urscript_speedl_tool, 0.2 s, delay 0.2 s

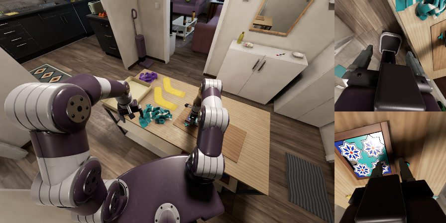R 218 817 505, 0 100 0, -52 0 -85, 48. L -198 543 353, 0 100 0, 96 0 29, 94. Base. Camera 876, 0 81 59, 100 0 0

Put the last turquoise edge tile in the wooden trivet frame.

speedl(in_tool([-0.034, 0.054, 0.043, 0.00, 0.00, 0.00]), a=5) # right
rq_move(124) # right
speedl(in_tool([0.001, -0.002, 0.000, 0.00, 0.00, 0.00]), a=5) # left
rq_move(0) # left
set_base([0.000, 0.000, 0.00])
